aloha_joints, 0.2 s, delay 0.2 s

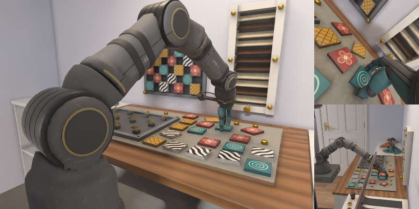R joints 11 45 1 75 20 24 -29, 652 -70 24, 1 0 -100, 100 5 1, 53, tips 13 6 104, 18 71 105, 4 71 105. Torso joints 477. Base. Camera -114 -268 270, 82 53 -21, 54 -84 -1
[0.188, 0.789, 0.011, 1.313, 0.341, 0.423, -0.502, 0.66, 0.013, 0.006, 0.104, 0.018, 0.071, 0.105, 0.004, 0.071, 0.105, 0.477, 0.000, 0.000, 0.000]

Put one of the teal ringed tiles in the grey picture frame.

[0.165, 0.737, -0.013, 1.316, 0.328, 0.470, -0.469, 0.45, 0.014, 0.023, 0.103, 0.018, 0.062, 0.105, 0.004, 0.068, 0.105, 0.477, 0.000, 0.000, 0.000]
